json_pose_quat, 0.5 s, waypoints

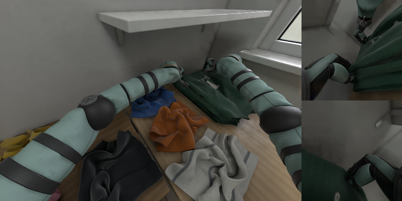R 853 -349 912, 47 -3 -88, 88 -5 47, 1, tips 10 29 104, 18 41 105, 3 45 108. L 747 -163 907, 39 -22 -90, -78 44 -44, 1, tips 12 -37 103, 17 -51 105, 5 -51 104. Base. Head 0 26. Camera 245 -1 1219, 72 0 -69, 0 -100 0
{"right": {"position": [0.853, -0.349, 0.912], "rotation": [0.176, 0.705, 0.667, 0.166], "gripper": 0.001, "thumb": [0.010, 0.029, 0.104], "index": [0.018, 0.041, 0.105], "middle": [0.003, 0.045, 0.108]}, "left": {"position": [0.747, -0.163, 0.907], "rotation": [0.116, -0.492, 0.840, -0.196], "gripper": 0.001, "thumb": [0.012, -0.037, 0.103], "index": [0.017, -0.051, 0.105], "middle": [0.005, -0.051, 0.104]}, "base": [0.000, 0.000, 0.000], "head": [0.000, 0.450]}

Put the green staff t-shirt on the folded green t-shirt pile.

{"right": {"position": [0.858, -0.349, 0.916], "rotation": [0.175, 0.705, 0.666, 0.167], "gripper": 0.041, "thumb": [0.013, 0.010, 0.104], "index": [0.018, 0.068, 0.106], "middle": [0.003, 0.068, 0.105]}, "left": {"position": [0.749, -0.163, 0.912], "rotation": [0.116, -0.493, 0.840, -0.195], "gripper": 0.042, "thumb": [0.012, -0.010, 0.105], "index": [0.017, -0.068, 0.105], "middle": [0.004, -0.069, 0.105]}}
